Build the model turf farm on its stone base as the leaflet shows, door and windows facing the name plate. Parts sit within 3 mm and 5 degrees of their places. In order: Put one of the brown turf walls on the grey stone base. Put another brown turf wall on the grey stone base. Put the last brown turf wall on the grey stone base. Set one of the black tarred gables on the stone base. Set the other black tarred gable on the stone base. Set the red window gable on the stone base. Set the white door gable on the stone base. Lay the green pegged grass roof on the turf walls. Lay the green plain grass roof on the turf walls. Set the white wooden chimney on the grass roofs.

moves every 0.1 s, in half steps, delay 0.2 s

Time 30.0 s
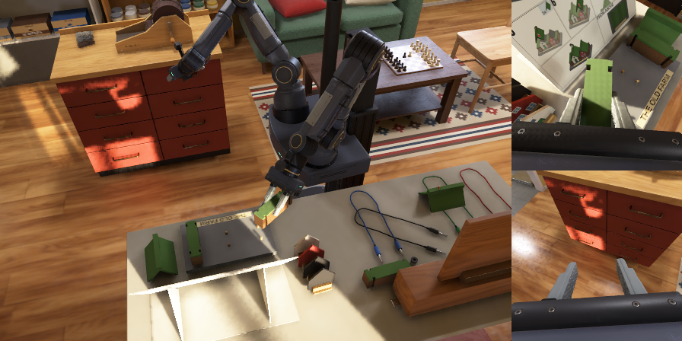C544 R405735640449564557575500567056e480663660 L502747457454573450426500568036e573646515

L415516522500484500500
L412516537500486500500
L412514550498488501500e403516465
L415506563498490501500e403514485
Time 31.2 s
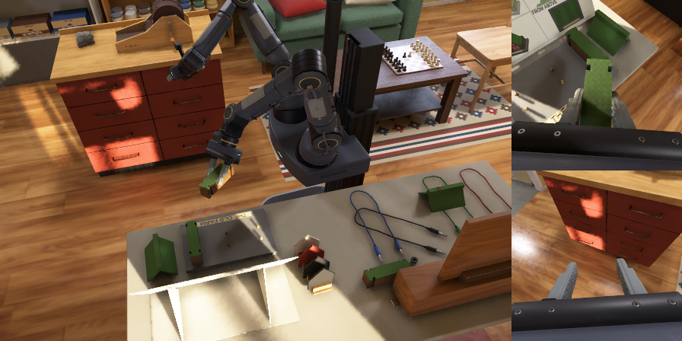C544 R405735640449564557575500567056e480663660 L456744491462573443417500556036e534650503

L499486524
L500492510
hold
hold
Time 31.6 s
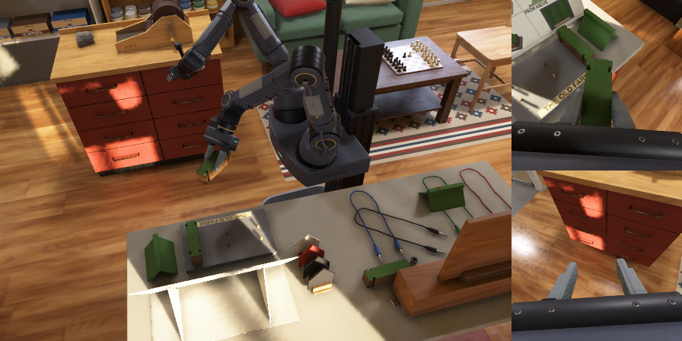C544 R405735640449564557575500567056e480663660 L454739501461573444418500557036e533649506

hold
B500500501
B502498507
B506495517
B510491528
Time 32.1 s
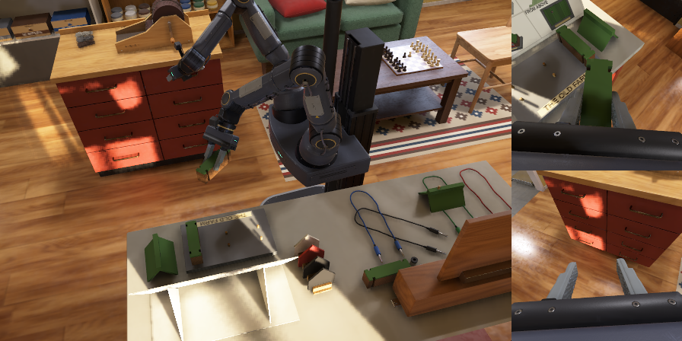C544 R405735639449564557574500567056e480663660 L454739501461573444418500557036e533649506

B514488539
B517486548
B520483556
B522481563
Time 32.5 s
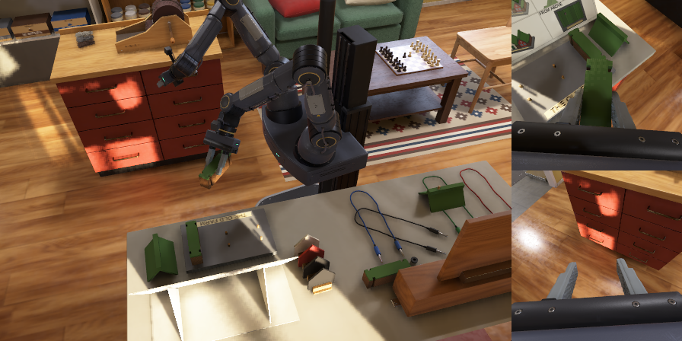C544 R394735627443564552567500574056e469663656 L457739494467573440413500548036e534649507

B525480570
B526479574
B527478575
L504498502 B527477577
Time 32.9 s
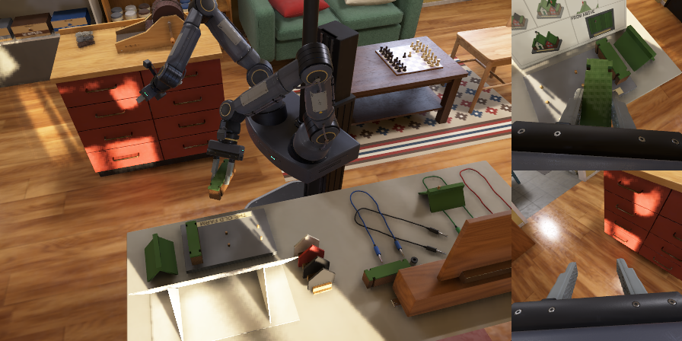C544 R376735599434564539551500586056e445663643 L464739481480573435405500530036e538649509

B528477579
B527478576
B526479572
B524481567
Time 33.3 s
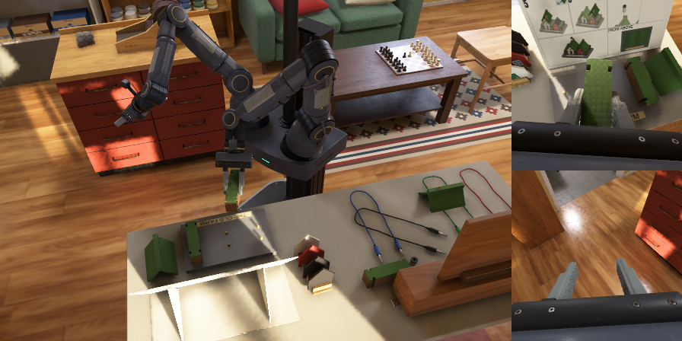C544 R363735562427564523530500595056e419663621 L476739468496573432400500507036e541649512

B522482562
B519484554
B515487544
B512490535
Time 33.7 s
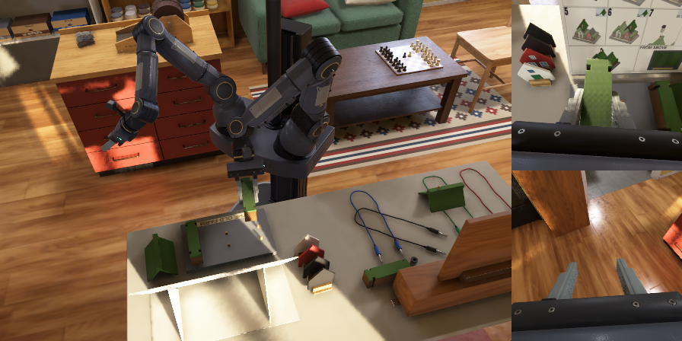C544 R359735528424564508510500599056e402663597 L489739459509573433401500487036e544649516

B508493524
B504496513
hold
hold
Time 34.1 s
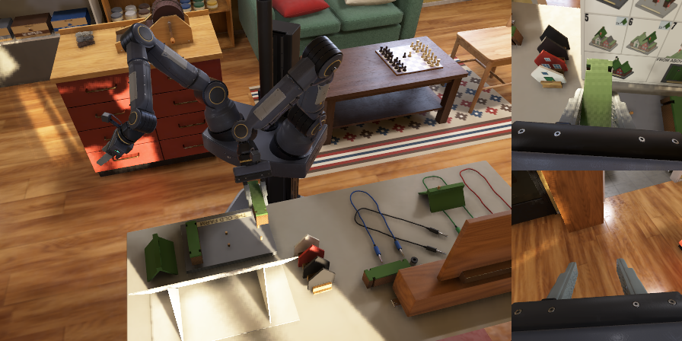C544 R359735513423564501501500600056e395663583 L495739456516573434403500477036e545649518

hold
hold
L501512502
L503526503
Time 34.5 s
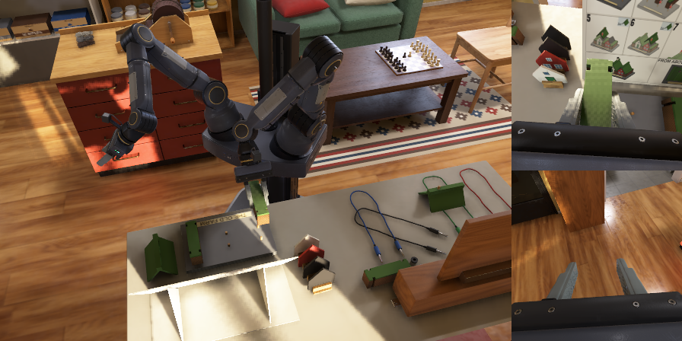C544 R360735512423564500500500600056e394663582 L496739456516573434403500477036e545649518

L501544504
L501560504
L503572503
L503574503
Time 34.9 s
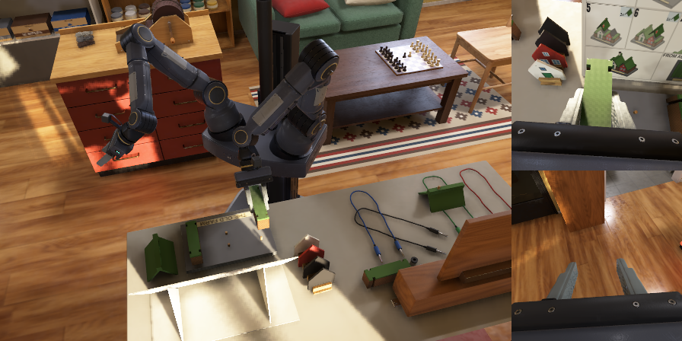C544 R359735513423564500500500600056e394663582 L496747457516573434403500477036e542650516

L501568504501502502500
L501558504
L500548503
L501534502
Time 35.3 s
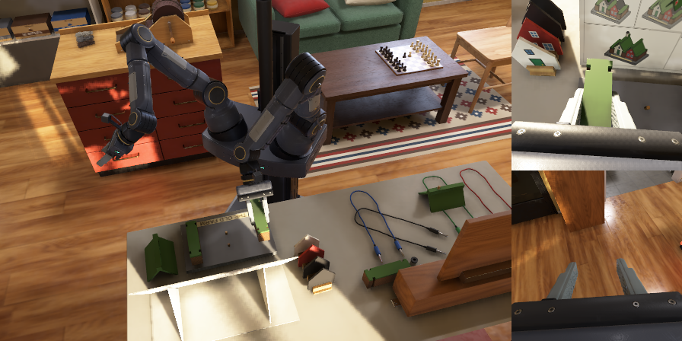C544 R359735512423564500500500600056e394663582 L496763457515574434403500478036e532655507

L501518502
hold
hold
hold
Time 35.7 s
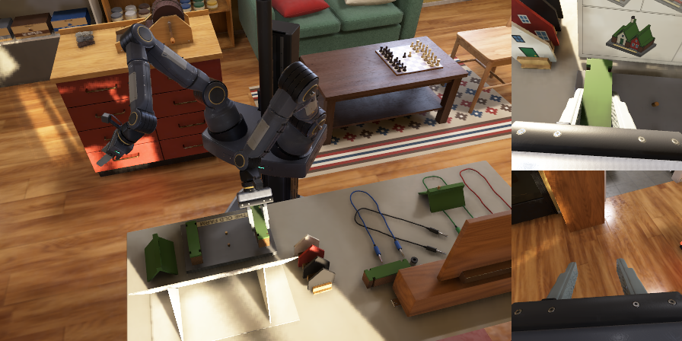C544 R359735512423564500500500600056e394663582 L496769457515574434403500478036e527659502

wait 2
L503502500
L503506500498500501500
L501508502
L501508502
L501510502
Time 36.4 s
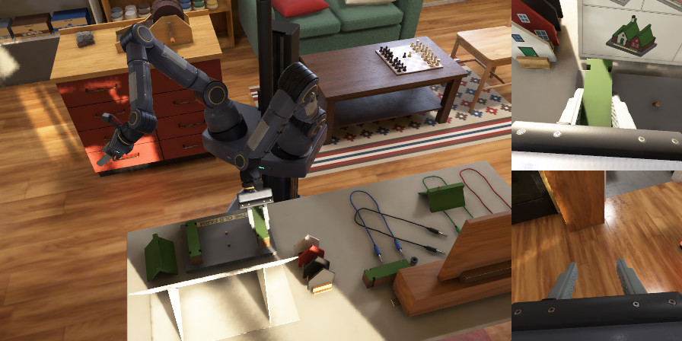C544 R359735513423564500500500600056e394663582 L496770457515573434403499478036e526659502

L501510502
L501510502
L501508502
L501508502
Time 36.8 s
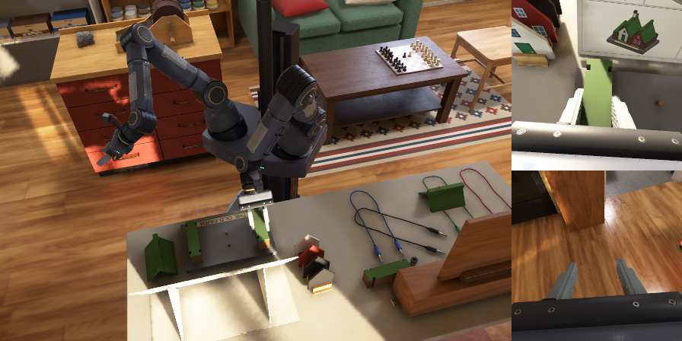C544 R359735512423564500500500600056e394663582 L496772457515573434403499478036e525661500

L501510502
hold
L501498502
hold
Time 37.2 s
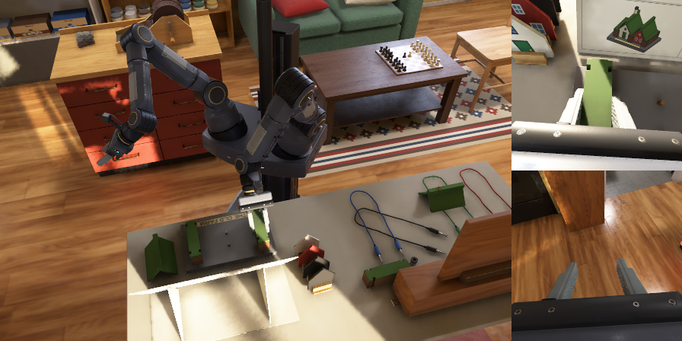C544 R359735513423564500500500600056e394663582 L496774457515573433403500478036e524662499

hold
hold
hold
hold
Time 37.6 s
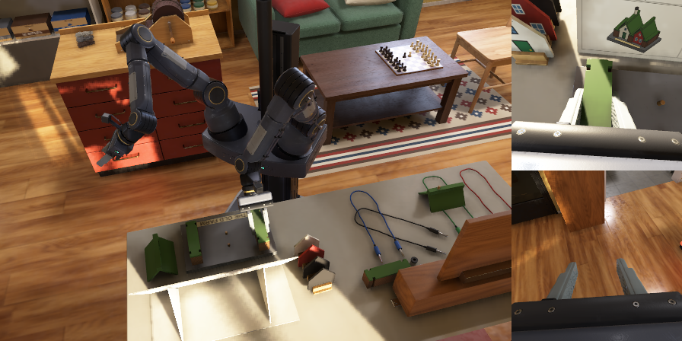C544 R359735512423564500500500600056e394663582 L496774457515573433403499478036e524662499

L501500502500500500520
hold
hold
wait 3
L503494503
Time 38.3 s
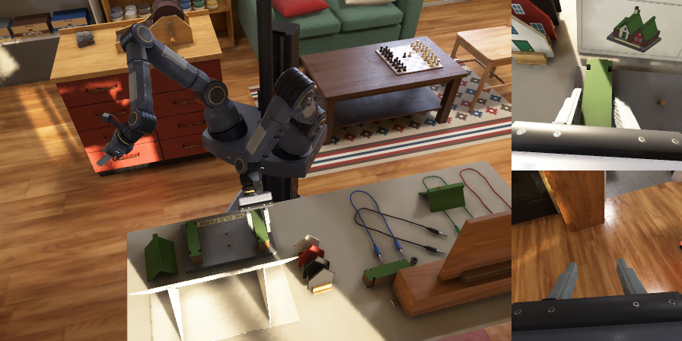C544 R359735513423564500500500600056e394663582 L496774457515573433403500478050e524662499

L503476513500498500500
L504456525500496500500
L513442536500492500500
L531438539500486500500
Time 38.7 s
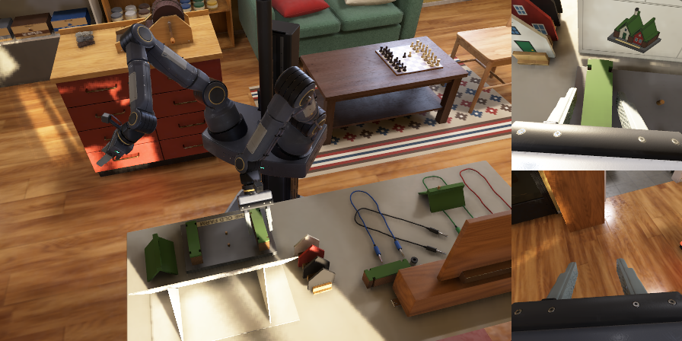C544 R359735512423564500500500600056e394663582 L496772458515573434403500477056e525660501

L563448540502476499500
L588464537502470499510
L605480531500466500500
L611490524500462500500
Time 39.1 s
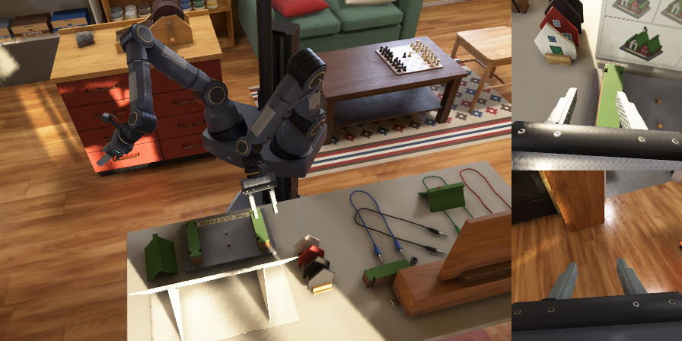C544 R359735513423564500500500600056e394663582 L503760466523573436406500467056e534652511

L604494511500462500500
L601494501499462498500
L591496489499462498500
L582496481500462500500
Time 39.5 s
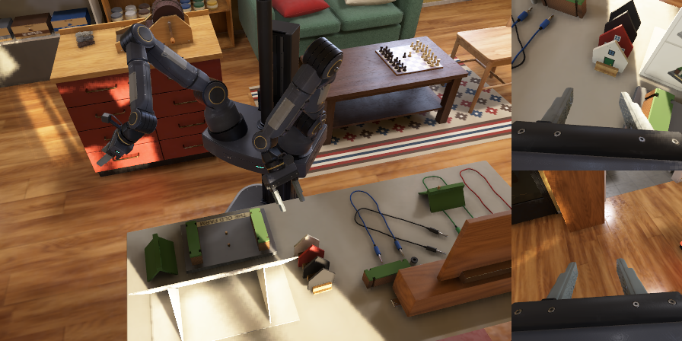C544 R359735513423564500500500600056e394663582 L526757471538574444418499443066e546649518

L576496470502464499500
L572498462502464499500
L567500456500464500500
L564498452497464500500
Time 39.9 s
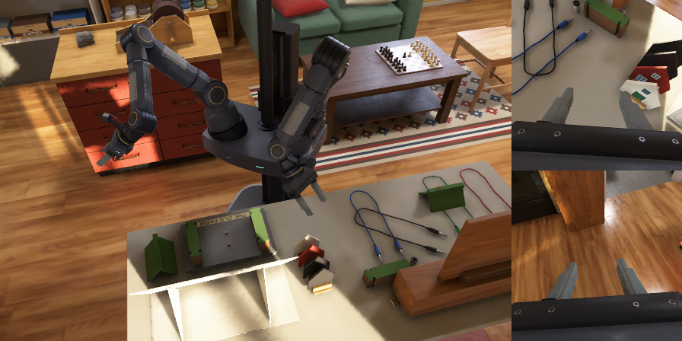C544 R359735513423564500500500600056e394663582 L544756466553574458438500422066e551649518

L558498448499464498500
L557500444500462500500
L555504441500464500500
L554508436499464498500
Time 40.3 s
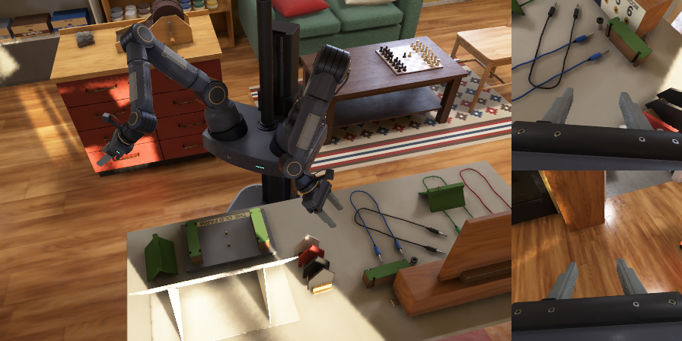C544 R360735513423564500500500600056e394663582 L559756455563573474462500407066e550653512

L549510433499464498500
L546514432500464500500
L542518428498464501500
L538522426497466500500
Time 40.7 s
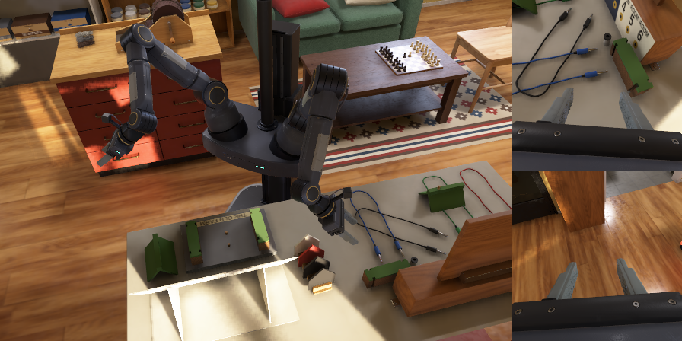C544 R360735512423564500500500600056e394663582 L570758441568573493490500401066e547660499

L530522432499470498500
L524520440499474498500
L516516453498482501500
L512512464498488501500
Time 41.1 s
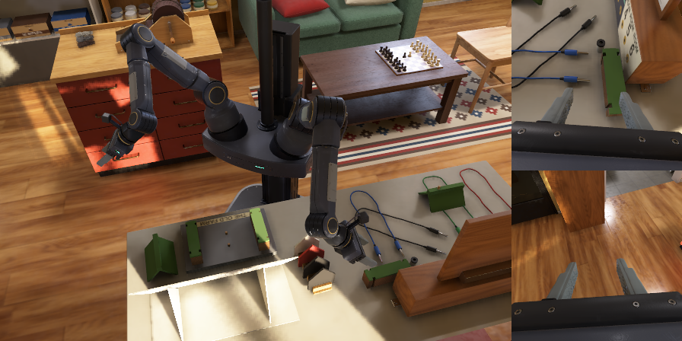C544 R360735512423564500500500600056e394663582 L578763425567573511516501401066e546676484

L508506481499494498500
L501500494499498498500
hold
hold
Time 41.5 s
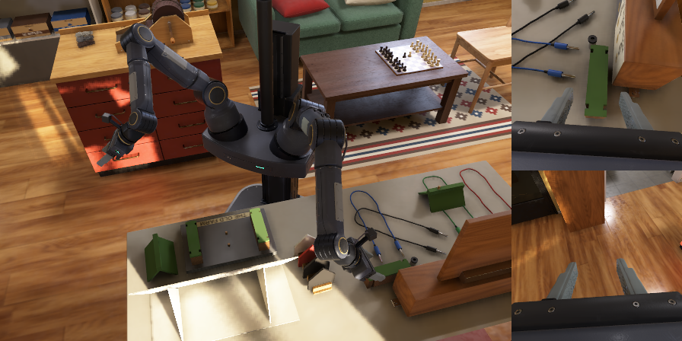C544 R360735512423564500500500600056e394663582 L581766417565573519527501404066e545687477

hold
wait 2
L501498504
hold
hold
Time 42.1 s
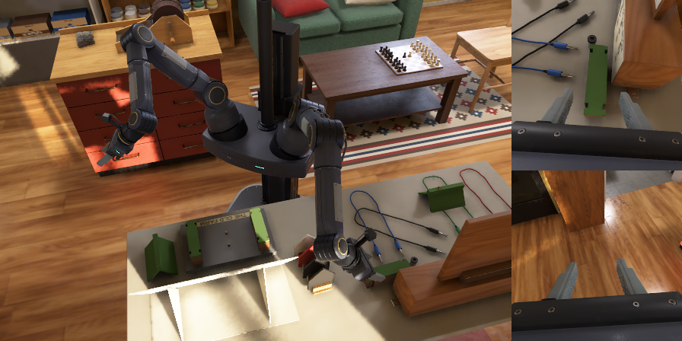C544 R360735512423564500500500600056e394663582 L581766417566573518527500404066e545687477

L501502502
L511516504
L521532507
L527542509
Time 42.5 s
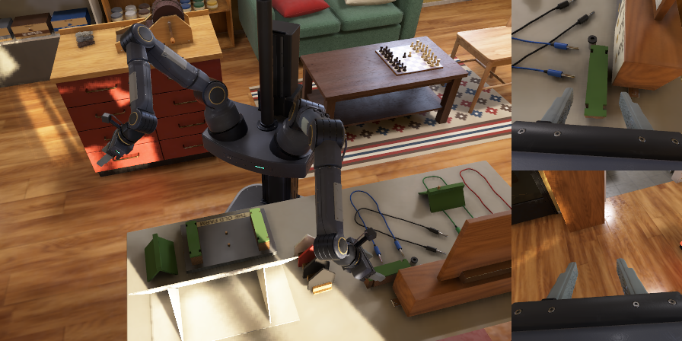C544 R360735512423564500500500600056e394663582 L581766417566573518527500404066e545687477

L526544510
L520538509
L515526506
L508512504
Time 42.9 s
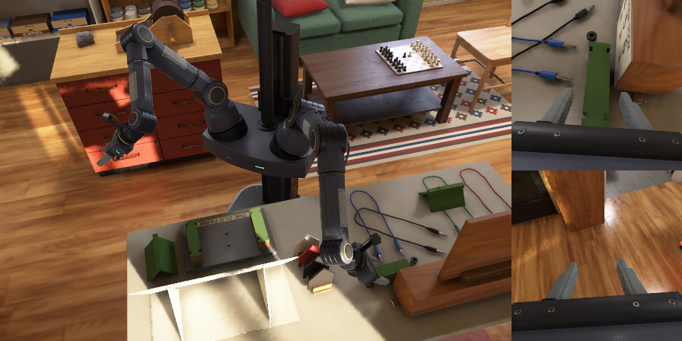C544 R360735512423564500500500600056e394663582 L586774419566573518527500404066e548690475

hold
hold
L498498501500500500460
L500498500500500500460
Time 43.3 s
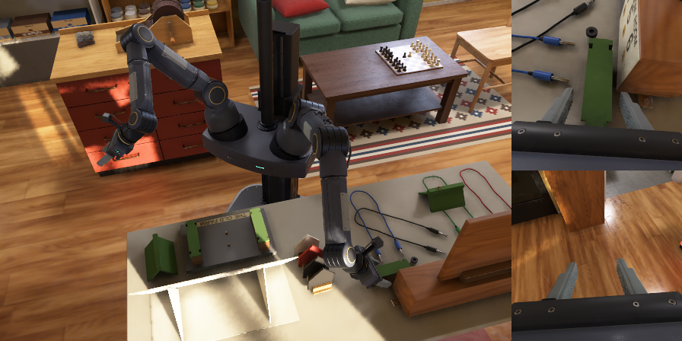C544 R360735512423564500500500600056e394663582 L588778419566573518527500404066e549692475

L501498502500500500460
hold
L500498503500500500460
L500498503500500500460
L498498501500500500490
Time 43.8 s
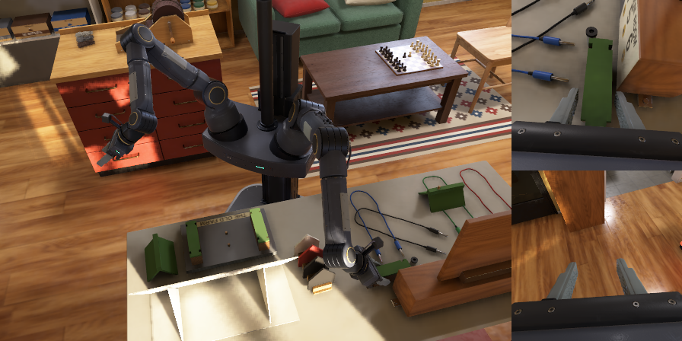C544 R360735512423564500500500600056e394663582 L588778419566573518527500404045e549692474

L498498501500500500490
L501496502500500500490
L501486502
L501472502
L500464503
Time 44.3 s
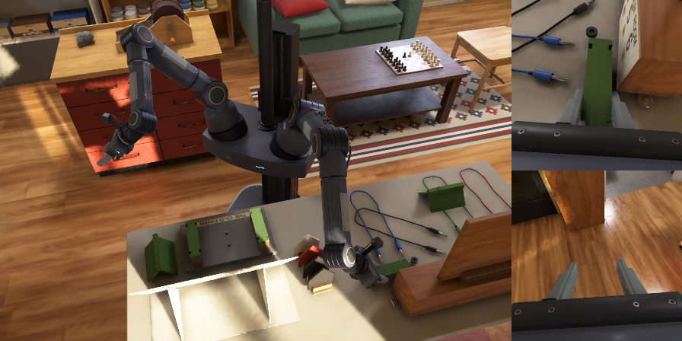C544 R360735512423564500500500600056e394663582 L588778419566573519527500404036e549692474

L500462503
L500474503
hold
hold
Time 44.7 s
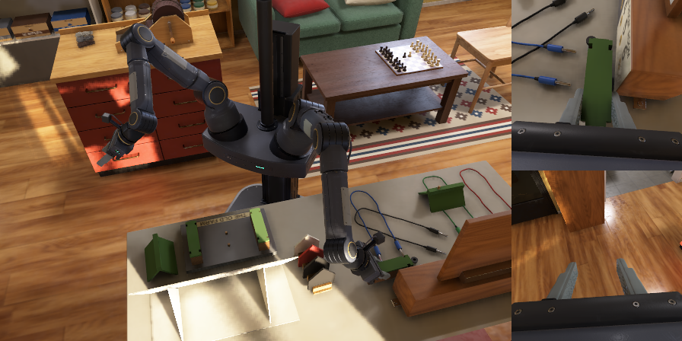C544 R360735512423564500500500600056e394663582 L588772419566573518527500404036e549689476

hold
L497476505
L490454513500504500500
L477444529500510500500
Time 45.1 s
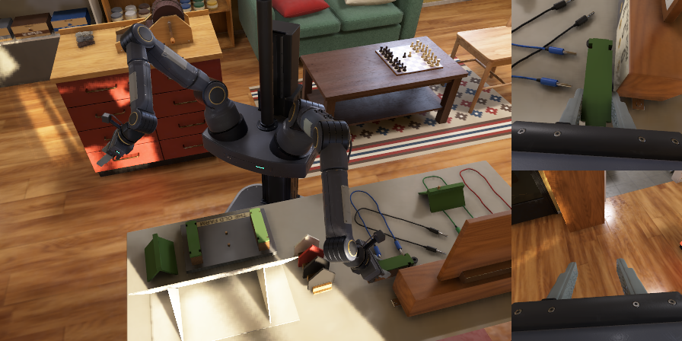C544 R360735512423564500500500600056e394663582 L588770419566573519527501404036e549688477

L464446544500516500500
L449456558500522500500
L439468572500526500500
L433478577500528500500
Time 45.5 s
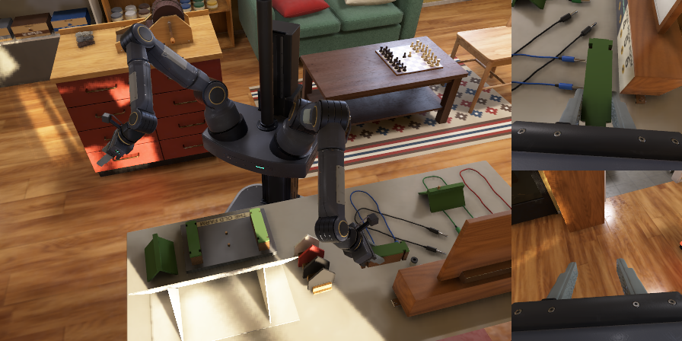C544 R360735512423564500500500600056e394663582 L582759426567573512517500401036e548676484

L432488578500528500500
L430494579500530500500
L432498578503530500500
L430498576503530500500
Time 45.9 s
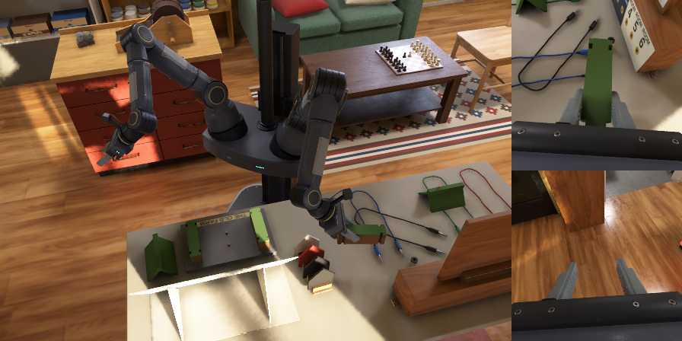C544 R360735512423564500500500600056e394663582 L567755443568573496495499400036e547661499

L428498576500530500500
L423498570500530500500
L416500562502534499500
L412500550502536499500
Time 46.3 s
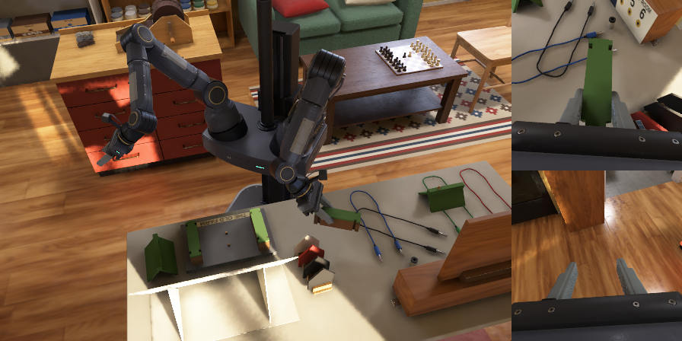C544 R360735512423564500500500600056e394663582 L551755459565573480471500404036e547654509

L407500541501536502500
L406498529501534502500
L404500518500536500500
L398500507500538500500
